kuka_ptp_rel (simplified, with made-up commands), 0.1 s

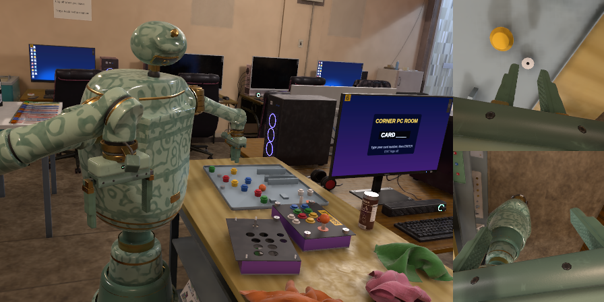R joints -41 77 70 131 157 -146 114, 274 -436 1111, 0 1 -100, -40 -92 -1, 110. L joints 102 129 -115 88 110 -83 38, 76 696 904, 0 0 -100, -80 60 0, 28. Torso joints 362. Base. Camera 742 -1028 1463, -37 89 -27, 91 40 7

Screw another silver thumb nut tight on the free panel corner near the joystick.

R: PTP_REL {A1 -0.01, A2 0.03, A3 0.02, A4 0.04, A5 0.02, A6 0.01, A7 0.06}
L: PTP_REL {A1 0.83, A2 -0.32, A3 -1.57, A4 -0.75, A5 -0.65, A6 1.18, A7 -0.63}
